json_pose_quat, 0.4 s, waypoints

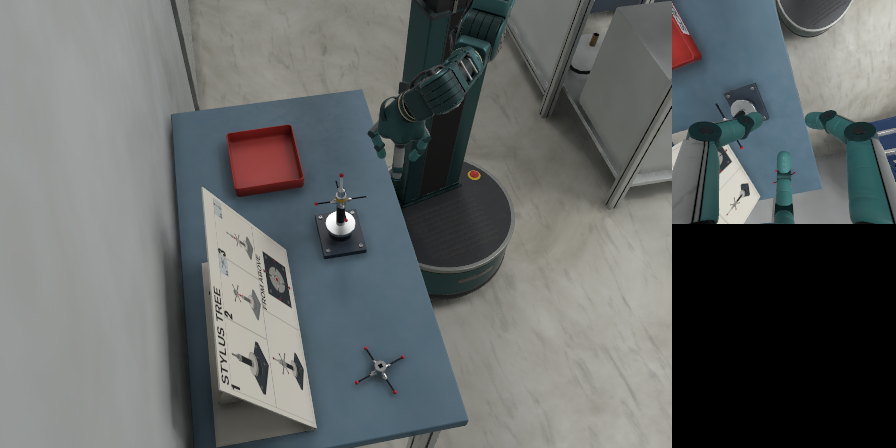R 360 -454 225, 0 0 -100, 88 48 0, 57, tips 0 -37 153, 32 18 152, -32 18 152. Base. Camera 1131 -973 1254, -53 26 -81, 43 90 1
{"arm": {"position": [0.360, -0.454, 0.225], "rotation": [0.002, -0.510, -0.860, 0.001], "gripper": 0.057, "thumb": [0.000, -0.037, 0.153], "index": [0.032, 0.018, 0.152], "middle": [-0.032, 0.018, 0.152]}, "base": [0.000, 0.000, 0.000]}

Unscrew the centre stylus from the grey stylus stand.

{"arm": {"rotation": [0.001, -0.510, -0.860, 0.000], "gripper": 0.058, "thumb": [0.000, -0.038, 0.152], "index": [0.032, 0.019, 0.153], "middle": [-0.032, 0.019, 0.153]}, "base": [0.092, -0.010, -0.217]}
